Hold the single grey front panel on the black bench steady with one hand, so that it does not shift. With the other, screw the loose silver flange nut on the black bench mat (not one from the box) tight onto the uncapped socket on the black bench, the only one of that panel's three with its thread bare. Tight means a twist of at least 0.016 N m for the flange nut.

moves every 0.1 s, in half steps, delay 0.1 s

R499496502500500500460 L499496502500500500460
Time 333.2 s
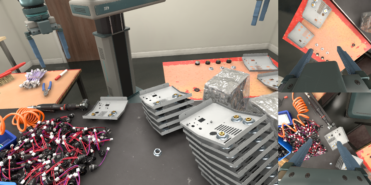C534 R419559393500600500574500567080e423496418 L628559454500600500425500434080e612496474

R513496493498492499500 L480496499498504499460
R533496481496480500500 L454496494496508500460
R550496470492470498500 L426496490491512500460
R563496463490462497500 L407496487491514500467
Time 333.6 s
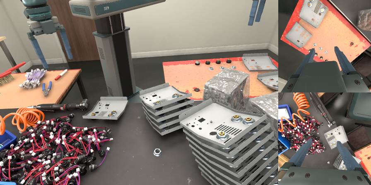C534 R424559390500600498568501574078e425496417 L621559453500600498423498436056e607496474

R568496457489458499500 L397496484489516499500
R569496455490458502500 L398496483489518499500
R571494456488458501500 L397496484489518499500
R570494458489460499500 L399494485489518499500
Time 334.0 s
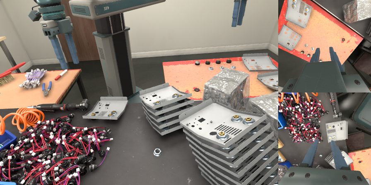C534 R438559381502600492542507590040e436496412 L600559449500600490415495447030e588496476

R569494459488460501500 L399494485489516499500
R570494458487458502500 L397494484489516499500
R568492457489458503500 L400494483490516497500
R571492456489458503500 L399492485490518497500
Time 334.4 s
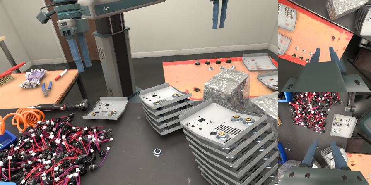C534 R455558370505599484509516598040e450496405 L575558444500598482409493459030e564496478

R568492457486460504500 L400492483488518496500
R570492458486460504500 L397492484488518496500
R569490459488460505500 L399492485488516496500
R570490458487460507500 L399490485490516497500
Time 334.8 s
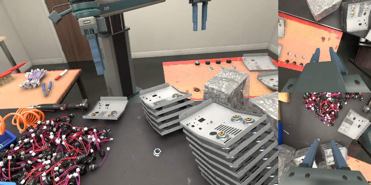C534 R468557362507597478482523596040e459496401 L556557441501597475405493471030e550496480

R568490457486460509500 L399490485488516496500
R570490458486460509500 L399490485488516496500
R570488458485460508500 L399490485488516496500
R570488458486460509500 L400488483488516496500
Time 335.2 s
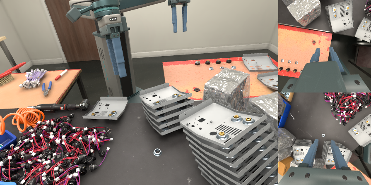C534 R484556352509595471453530583040e471496395 L534556437501595468402495483030e531496482

R567488459486462509500 L400488483489516494500
R568488457485462510500 L399488485489516494500
R561488462485466510500 L410488486489514494500
R547488471489472508500 L430490490491512495500
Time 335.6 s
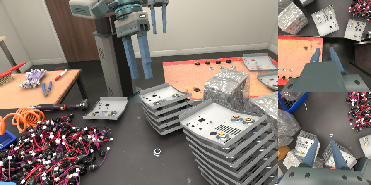C534 R498555343511593464430533563040e482496390 L513554433501592461400498494030e513496483

R531492485493482505500 L455492495
R514494496 L482496500
hold
hold
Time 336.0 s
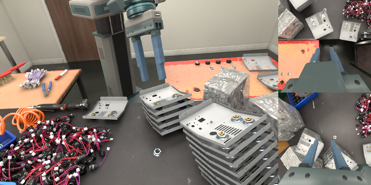C534 R504554339512592462422533554040e488496387 L505553431501591458400500498030e505496483

hold
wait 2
L502496505
hold
hold
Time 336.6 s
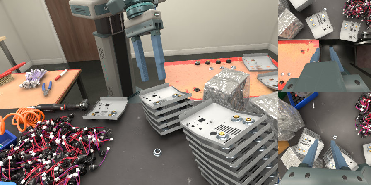C534 R504554339512592462422533554040e488496387 L505553431501591458400500498030e505496483

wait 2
R501502503 L500502504
R501510503e500516500 L500512504e502516501
R501520503e500526500 L501522503e502526501
R498530504e500534500 L501530503e500534500
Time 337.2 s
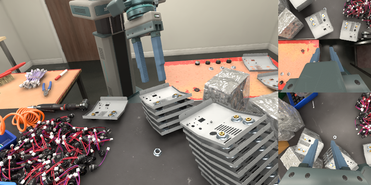C534 R504555339512592462423533554040e488497387 L505554432501591458400500498030e505497483

R498538504e498540499 L501538503e500540500
R500546504e500544496 L499546502e500544496
R501552503e502544492 L499554502e500544491
R501552503e502546492 L500554504498502499500e500546496
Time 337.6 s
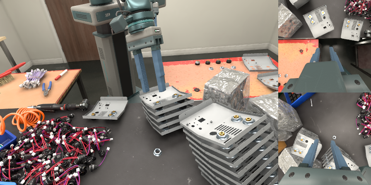C534 R504563339512592462422533554040e488506387 L505563431501591458400500498030e505506483

R499552502e500544496 L500552504e501544498
R500552504e499544497 L500552504496500500500e501544498
R501550503e501544498 L499552502e499544497
R501550503e501544498 L501552503e501544498
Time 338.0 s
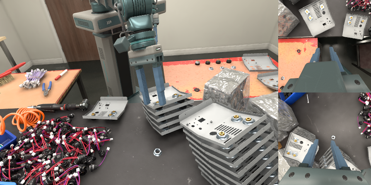C534 R504574339512592463422531555040e488516386 L505573432500591459400500499030e505516483

R501550503e501544498 L501550503e501544498
R501550503e501544498 L501550503e501544498
R499550502e499544497 L499552502e501544498
R499550502e499544497 L501550503e501544498
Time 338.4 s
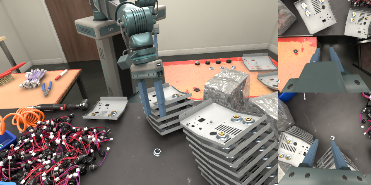C534 R504584339512592463422532555040e488526386 L505583432500591459400500499030e505526483

R501550503e500544500 L501550503e500544500
R501550503e500544500 L501550503e500544500
R501552503e501544498 L499552502e499544497
R499550502e498544499 L498550504e501544498
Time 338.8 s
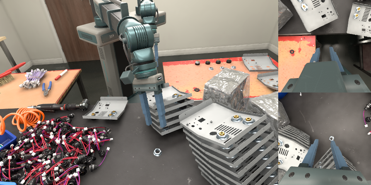C534 R504595339512592463422532555040e488538386 L505594432501591459400500499030e505538483

R499550502e500544500 L500552504e501544498
R501548503e500544500 L501550503e501544498
R501550503e501544498 L502552501e502544496
R501550503e501544498 L501550503e501544498
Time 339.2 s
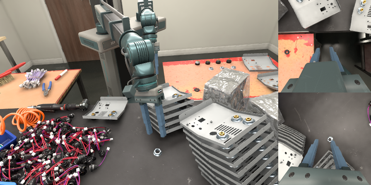C534 R504604339512592463422532554040e488546386 L505603432500591459400500499030e505546483

R499550502e500544500 L499550502e500544500
R499546502e500544500 L499548502e500544500
R501542503e498544504 L499542502e501544503
R501534503e499540506 L501534503e501540507
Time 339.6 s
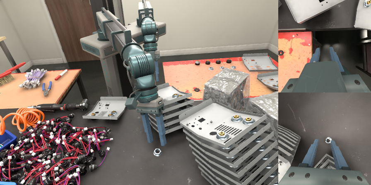C534 R504614339512592463422532554040e488556386 L505613432500591459400500499030e505556483

R501520503e498526504 L501522503e500526504
R499508502e499512502 L501508503e500512500
hold
hold
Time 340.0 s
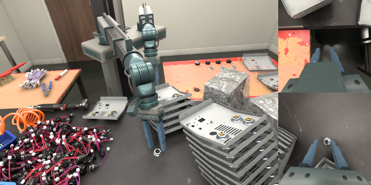C534 R504620339512592462423533554040e488562387 L505619432501591458400500499030e505562484

hold
hold
R500502504505500503500
R500506504512500507500
R501510503516502508500
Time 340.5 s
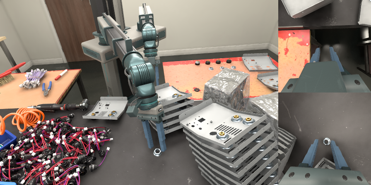C534 R504620340511592463422531555040e488562386 L505619432501591458400500499030e505562484

R499510502519502510500
R499510502522502509500
R501508503522502509500
R501504503521502511500
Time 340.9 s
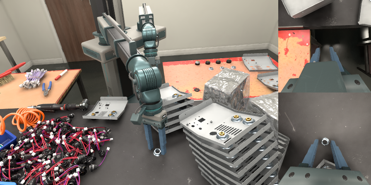C534 R503623340504598478421516560040e493562376 L505619432501591458400500499030e505562484

R500502504519500510500
R498500504516500508500
R498498504512502507500
R501498503507502504500
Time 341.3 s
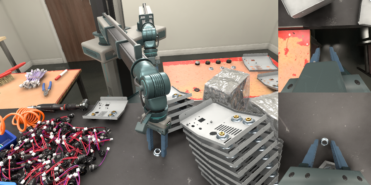C534 R503625340497599490421504561040e497562370 L505619432501591458400500499030e505562484

hold
hold
R501496503500500500481
hold
hold
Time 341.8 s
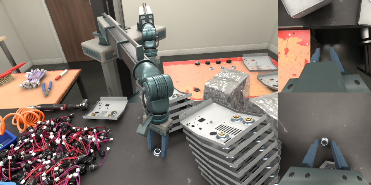C534 R503625340495600494421500562040e498562368 L505619432501591458400500499030e505562484

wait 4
R499496502500500500496
hold
hold
hold
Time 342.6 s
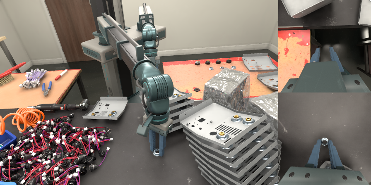C534 R503625340495600494421500562024e498562367 L505619432501591458400500499030e505562484

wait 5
R501488503e502492501 L499488502e500492500
R501476503e502480501 L499478502e500480500
R501470503e502474501 L501472503e500474500
R499478502e500482500 L501480503e500482500
hold
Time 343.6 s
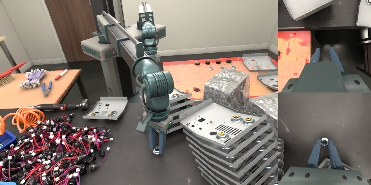C534 R503621340495600494421500562024e498559367 L505616432501591458400500499030e505559484

hold
R483494511488498501500 L499498502500500500486
R466490523478496504500
R448482534468494506500
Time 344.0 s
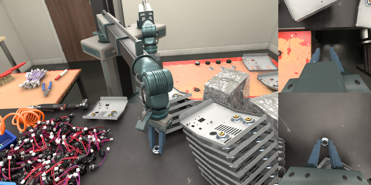C534 R502621340495600491421502561024e497558370 L505615432501591458400500499030e505558483

R443478535463494505500 L501496503
R436472541463494505500
R432470543467492507500 L498496499
R426470549473490508500 L483496484498506499500
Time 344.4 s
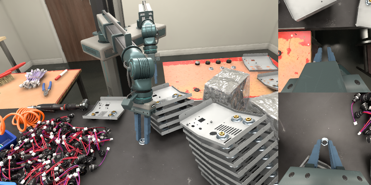C534 R490617347493594467418514556024e486558392 L505615432501591458400500499016e505558483

R427474552477488508500 L466494466496510498500
R426476554484488509500 L453494452496514498500
R423480556487488511500 L443492445496516498500
R426484558492488511500 L440492441496516500500
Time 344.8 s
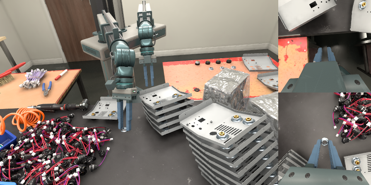C534 R474612358491586450413517546024e473558413 L499614425499590456400501505016e501558478

R426488558494488511500 L441492440494514499500
R425492560497486510500 L445492437494512499500
R424494562500486509500 L446492435496510500500
R426498563503488508500 L449492434496508500500
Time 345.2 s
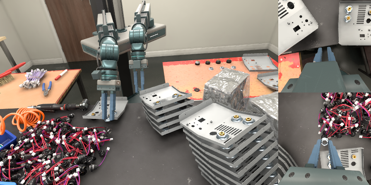C534 R458610370490583446408513537024e460558428 L487613412495589454401503516016e493558466

R432502561505488507500 L450492435495508502500
R441514561515490501500 L453492435495506502500
R454524557524492497500 L455492431496504500500
R473524542525494495500 L455494431496504500500
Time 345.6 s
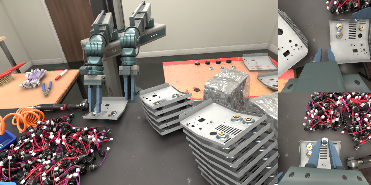C534 R443612382491586449404508529024e447558439 L476613397492587451402503521016e485558452

R487518529521496495500 L457494432497504501500
R496508516514500496500 L471494444497504501500
L479496458
R501496503500500500500 L489496478
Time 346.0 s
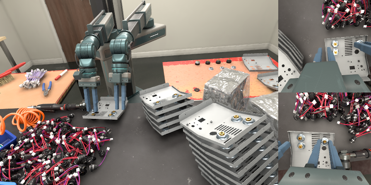C534 R439616389496593462404507527024e441558438 L468612382491586450403504524016e478558438

hold
hold
hold
hold
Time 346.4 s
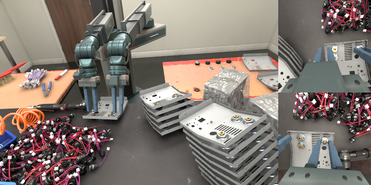C534 R439616389496593462404507527024e441558438 L466612379491586450403503524016e477558436

hold
hold
R501496503
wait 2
L500502500504500497500
L501506498508500497500
L500508496511500497500
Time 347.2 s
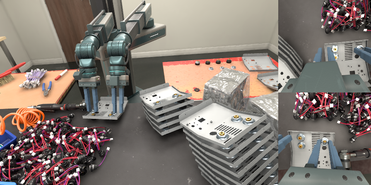C534 R439616389496593462404507527024e441558438 L466613379491587452403504524016e477558435

L500508496511500497500
L499508497512498495500
L501508498512498495500
L501506498511500497500
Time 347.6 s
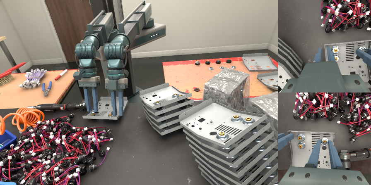C534 R439616389496593462404507527024e441558438 L466615378494591459403505524016e475558429

L501504498507500499500
L500500500504500500500
hold
hold
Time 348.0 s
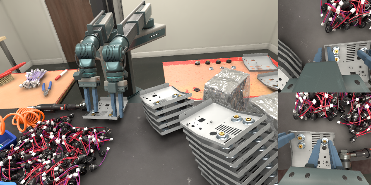C534 R439616389496593462404507527024e441558438 L466616377495593464403504524016e474558425

L501496503500500500484
hold
hold
L499496502
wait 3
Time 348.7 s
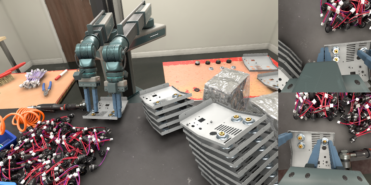C534 R439616389496593462404507527024e441558438 L466617377495593464403504524001e474558425

hold
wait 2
R499500502504500500500
R500504500510500498500
R500504500510500498500
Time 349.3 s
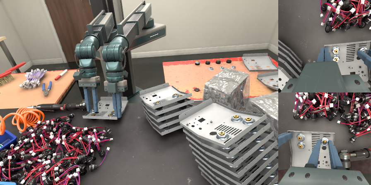C534 R439616389496593464404506527024e441558437 L466616377495593464403504524001e474558425

R500504500510500498500
R500504500510500498500
R500504500510500498500
R499502502510500498500
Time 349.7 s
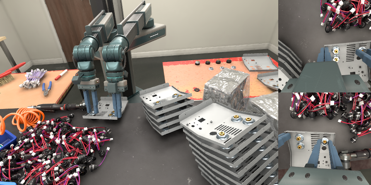C534 R439618388497596471404505527024e441558432 L466616377495593464403504524001e474558425

R499502502510500498500
R501500503507500499500
R502500501504500500500
R501498503504500500500
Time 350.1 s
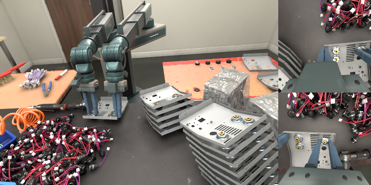C534 R439619388498597478404504528024e440558427 L466616377495593464403504524001e474558425

R499498502
R501496503500500500500
hold
hold
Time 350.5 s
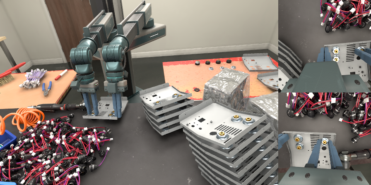C534 R439619388498598480404504528024e440558426 L466617377495593464403504524001e474558425

R499496502
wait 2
R499496502498514499500
R497496501497528496500
R500496500498532495500
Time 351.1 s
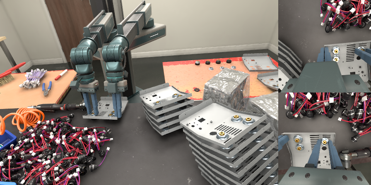C534 R439619388497598479406504534024e440558426 L466617377495593464403504524001e474558425

R500496500498532495500
R500496500498532495500
R502496501498532495500
R502496501499532497500
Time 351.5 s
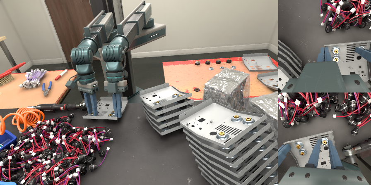C534 R439619388496598480417508555023e441558426 L466616377495593464403504524001e474558425

R502496501499532497500
R499496502498532495500
R499496502498532495500
R499496502498532495500
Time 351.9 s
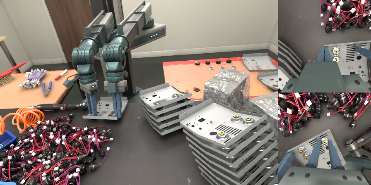C534 R439619388495598480433511573023e442558426 L466617377495593464403504524001e474558424

R500496500497532496500
R500496500497532496500
R500496500497532496500
R499496502498532495500
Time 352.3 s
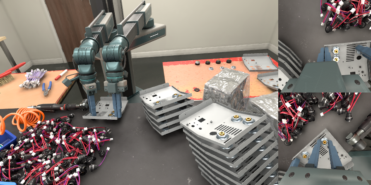C534 R439619388493598481453514587023e443558426 L466616377495593464403504524001e474558424

R499496502497530496500
R501494503496518498500
R501494503493506501500
hold
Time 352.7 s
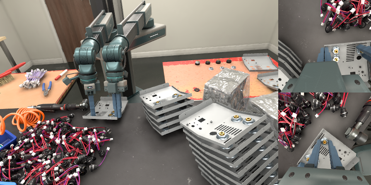C534 R439619388492598480469517594023e443558426 L466617377495593464403504524001e474558425

hold
hold
R499496502495546488500
R499496502492594477500
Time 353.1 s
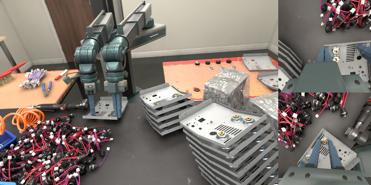C534 R439619388491597478472518594023e443558427 L466617377495593464403504524001e474558425

R499496502492614473500
R501496503493614471500
R499498502493614471500
R499498502493610474500
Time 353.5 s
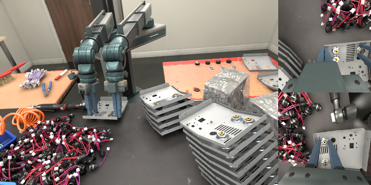C534 R439619388494598479554521582023e442558426 L466616377495593464403504524001e474558425

R499498502495584479500
R499496502498556487500
R499496502498542490500
R499496502497538492500
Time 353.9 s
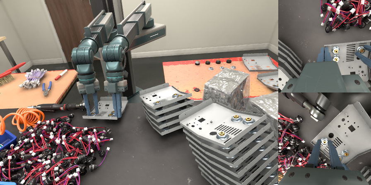C534 R439619388495598480591513540023e441558426 L466616377495593464403504524001e474558425

R501496503497538492500
R501496503498544490500
R501498503499568484500
R499498502498596478500
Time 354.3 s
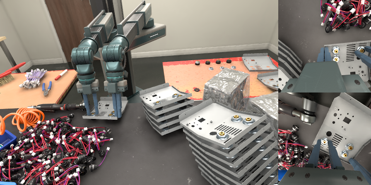C534 R439619388496598480600506508023e441558426 L466616377495593464403504524001e474558425

R499498502498612474500
R501498503496616473500
R500498504498616474500
R500498504499606477500
